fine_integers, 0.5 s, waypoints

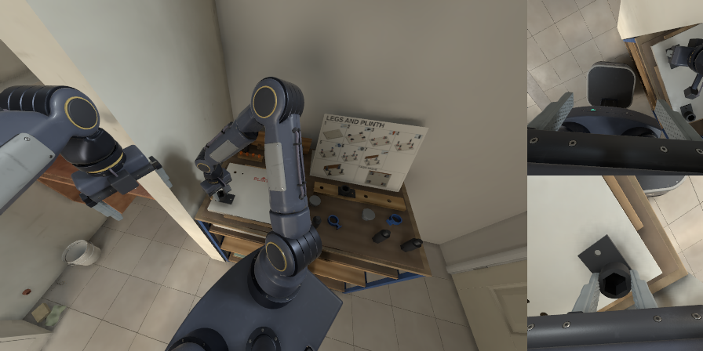R 432 -220 74, -1 0 -100, 1 100 0, 38. L 377 -14 366, 0 0 -100, 0 -100 0, 110. Base. Head -46 52. Camera 24 -55 726, 42 -45 -79, -73 -69 0
43160,-21966,7427,-135,-31344,28,3812,37711,-1429,36594,-31401,-1,29,11000,0,0,0,-8111,9090

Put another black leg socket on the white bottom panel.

43102,-21650,5210,-147,-31336,-13,3147,37728,-1455,36584,-31409,-1,16,11000,1,-3,6,-8100,9085
